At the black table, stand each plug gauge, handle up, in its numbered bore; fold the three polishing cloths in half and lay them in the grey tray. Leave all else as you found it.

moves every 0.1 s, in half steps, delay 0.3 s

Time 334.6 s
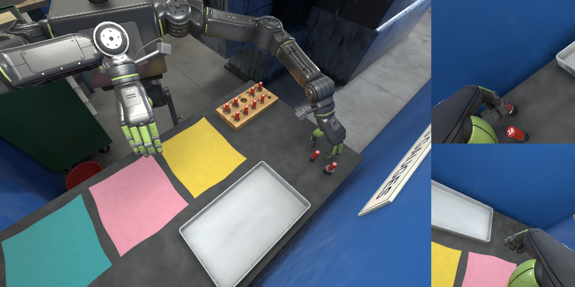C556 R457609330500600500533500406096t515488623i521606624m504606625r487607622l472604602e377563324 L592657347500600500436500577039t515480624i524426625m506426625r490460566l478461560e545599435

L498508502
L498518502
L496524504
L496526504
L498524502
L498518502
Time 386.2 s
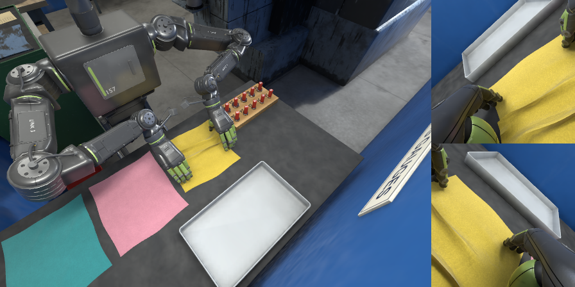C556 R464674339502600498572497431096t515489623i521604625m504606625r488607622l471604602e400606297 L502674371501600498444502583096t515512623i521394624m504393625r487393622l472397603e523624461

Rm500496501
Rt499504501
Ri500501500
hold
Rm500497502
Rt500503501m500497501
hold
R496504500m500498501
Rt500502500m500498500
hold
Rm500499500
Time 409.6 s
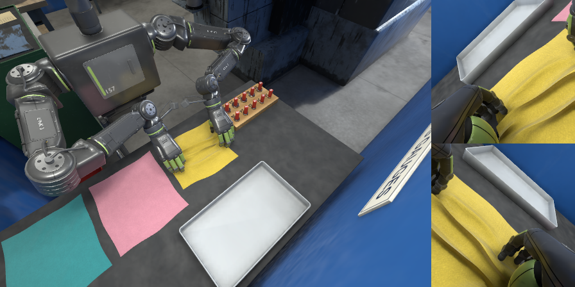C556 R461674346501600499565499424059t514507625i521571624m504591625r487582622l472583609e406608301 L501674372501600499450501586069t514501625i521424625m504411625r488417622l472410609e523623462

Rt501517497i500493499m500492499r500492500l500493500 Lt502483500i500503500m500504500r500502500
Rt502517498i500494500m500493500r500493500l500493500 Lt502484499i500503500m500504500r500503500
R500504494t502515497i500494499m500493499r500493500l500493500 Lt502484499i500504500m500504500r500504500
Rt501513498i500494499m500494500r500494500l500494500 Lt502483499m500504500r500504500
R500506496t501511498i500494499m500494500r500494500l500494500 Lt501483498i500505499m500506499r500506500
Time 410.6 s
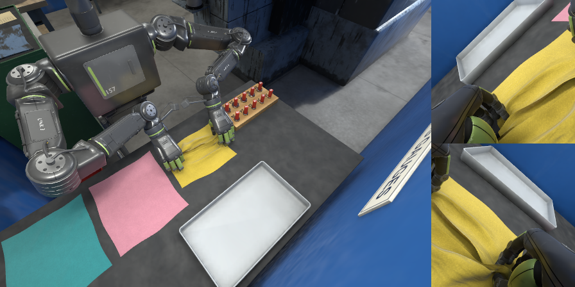C556 R461674345502600498564497424014t516535621i521554623m504574624r487564622l472566609e406608301 L501674371500600500450501587042t514486624i521435624m504423624r488428622l472410609e523623461

Ri500493498m500493499l500497500 L500504496t501486498i500506499m500506500r500506500
Rt501507498i500493498m501493499r500497500l500497500 Lt501490498i500506499m500506500r500506500
L498504500m500505500
Rt500508498i500492498m500496500r500498500l500498500 Lt501492498i500505499m500505499r500505500
Rt500509498i500491497m500497500r500498500l500498500 Lt500492498i500505499m500505499
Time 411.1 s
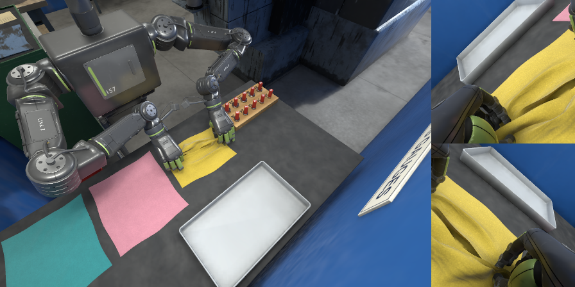C556 R462674344502600498564497424010t516536622i520552624m504570625r487558622l472560609e406608301 L502674371501600499450501586018t515471623i521444623m504433624r488437622l472410609e523623462

Li499505499r500503500
R496506504t500510497i499490497m500497500r500497500l501498500 L498506502t501491498i499506499m500505500r500502500
Rt500510497l501498500 Lm500503500r500502500
Rt500510497i499489497m500498500l500498500 Lt501491498i500507498m500503500r500503500
Rt501511497i499488496m500498500r500498499l500498500 L498506502t501490498i500508498m500504500
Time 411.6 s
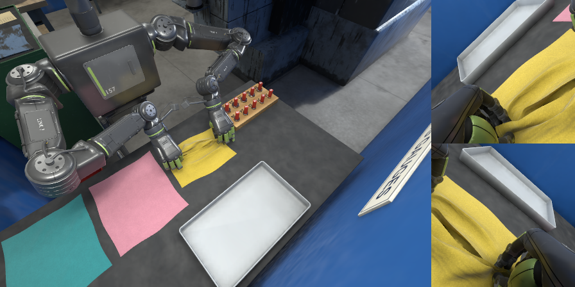C556 R461674344502600498564497423006t517537622i522552625m504563624r487555622l472557609e406608300 L502674371501600498450502586010t516467622i521446624m504438623r488443622l472410609e523623462

R496506504t501512496m500498499r500497499l500498500 Lt501489497r500503500
Rt501513496i498488495m500497499l500497500 Li499508497m500504499
Ri498487495r500497500 L496506504t501488497i499509497m500505499r500503500
Lt501488496
Lt501489497l501501500
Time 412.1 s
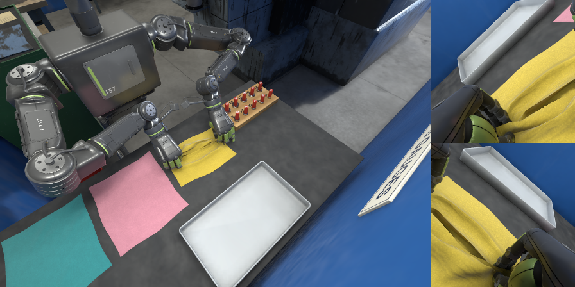C556 R461674345502600498564497423003t516537623i522551626m504560624r487552622l472554609e406608300 L502674370501600498450503586009t516468623i521448625m504440625r488447622l472410609e523623462

R496504502t501513496l500499500 Li500509497m500505499
Rm500499500 Lr500501500
R496506502r500499500 Lt501488496l500501500
Rm500498500r500498500 L496506504m501505498r500502500
Rl500499500 Li499509496l500502500
Rt501514496
hold
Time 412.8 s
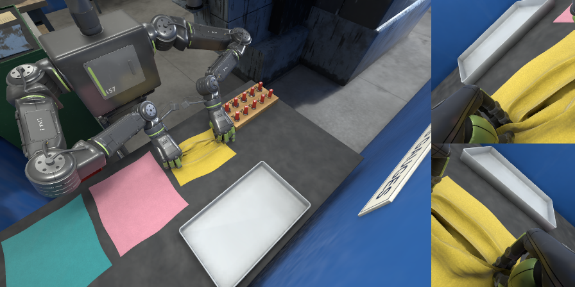C556 R461674345502600498564498423002t516538623i524551626m504558624r487550622l472551609e406608300 L502674370502600498450503586005t516466623i521449625m504442625r488450622l473412609e523623462

R496504502 Ll500501500
Rt501514495
Ri496486494m500498499 Ll500501500
R496506500 Ll500501500
hold
Rr501499499 Ll500501500
hold
Ll500501500
Rr500499500
R498498500500500500500 L498498500500500500500l500501500
hold
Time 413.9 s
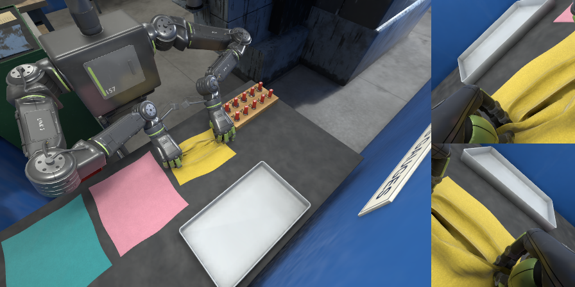C556 R461674345502600498564498424001t516539623i524552626m504558624r488548622l472550609e406608301 L502674370502600498450503586005t517465623i522449625m504442625r488451622l473416609e523623462

Ll500501500
Rm500498500
Ll500501500
R498498500 L498498500m500504499
Lt500488496l500501500
hold
Lt501487496i499509497l500501500
Lt501487496
R496502500t501509497i497490496m500500499r500503500l500502500 L496502502502500502500t500490497i499505498m500501499r499497500l500503500
R496506500500500502500t500500499i498502499m500504500r499510501l499508501 L496506504504500502500t500498500i499495500m500496500r499490501l500508500
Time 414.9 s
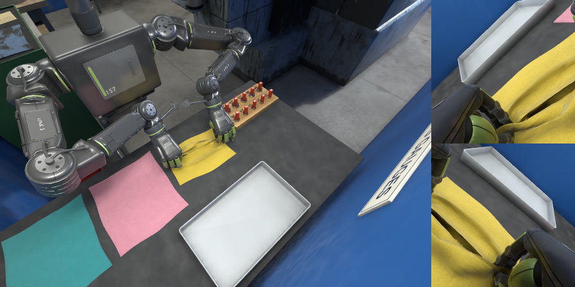C556 R461673345502600498564498424001t516539623i524552626m504557624r488548622l472550609e406608301 L502674370501600498450503586003t516465623i522450625m504444625r488451622l473418609e523623462

R496506500t499491501i497511499m500507501r500514500l500515500 L496506502504500502500t499504501i499487500m500492500r500487500l500512500
Rt499489501i498513500m500506501r501510499l500512500 L496506502t499507501i499485501m500492501l500511500
Rt500489502i498513499m500504501r501508499l501506499 L498504502502500500500t500508501i500486500m500493501r500494499l500505500
Ri499511500m500503501r500505500l501505500 Lt500508502i500488501m499495502r500495500l500502500
R498504498i499509500 Lt500508502i500490501m499495502l500501500
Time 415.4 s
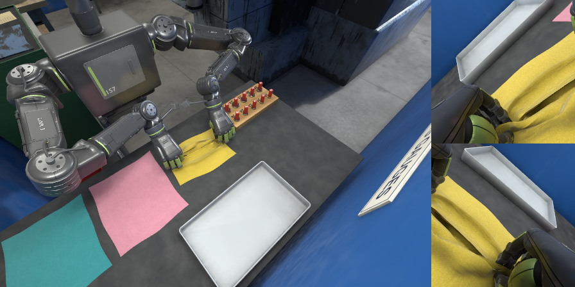C556 R461674345501600499565498424009t515535623i522556625m504562624r487559622l472561610e406608301 L502674371500600499450501586008t515465623i521444624m504439624r487441622l472428609e523623461

Rt499494502i500502501m500503501 Li500493501
Rt499496501i501502500m500502500r500498500l500498500 Lt500508501r500499500
Rt500503500i501498500m500499500 L498506502i500498500m500496501
Rt500499501i500502501m500503501r500502501l499501500 Lt500522501i500485500m500481501r500487500l500487500
Rt499482503i500516503m500518503r499516503l498517501 Lt500537498i500470498m500466499r500480500l500476499
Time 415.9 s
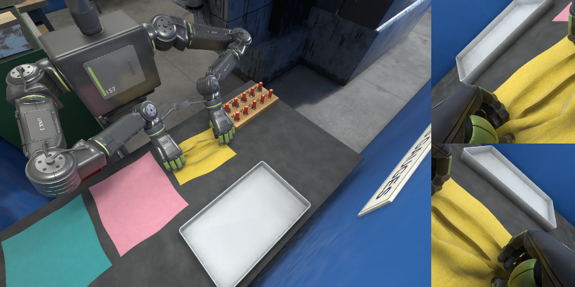C556 R461674345501600498564498423021t515531624i520569625m504565625r488565622l473567610e406608301 L502674371500600500450500587020t515469624i521432625m504436625r487435622l472433609e523623461

Rt500464501i500530501m500531503r500536502l498529498 Lt501553494i500456495m501454496r500469500l499471496
Rt500458499i500532498m500534500r500538499l500529495 Lt502550491i500472497m501458494r500475500l500480495
R494508502502500502500t500455495i500522496m500529498r501530496l502517494 Lt503539488i500493500m501476496r500482499l501488495
Rt501459491i500510497m500523495r500513497l502510495 L496502502t501514493i500504502m500491500r500490499l501493496
Rt501471489m500512497r500503499l501507496 L496500500t498497501i500505502m500503502r500493499l500495497
